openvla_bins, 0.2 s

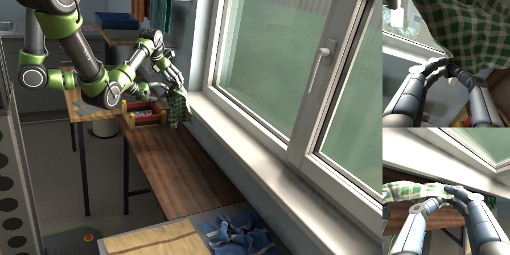R -56 -195 1336, 64 70 31, 53 -12 -84, 0, tips 0 -2 144, 12 4 146, -12 3 148. L -123 -177 1457, 92 -9 39, -1 97 25, 0, tips 0 10 146, 12 -6 147, -12 -5 148. Base. Camera 822, 10 -87 -48

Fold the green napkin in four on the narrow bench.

127 134 131 123 113 119 0 128 128 128 128 128 128 128 128 128 126 126 133 123 132 143 0 128 128 128 128 128 128 128 128 128 128 128 128
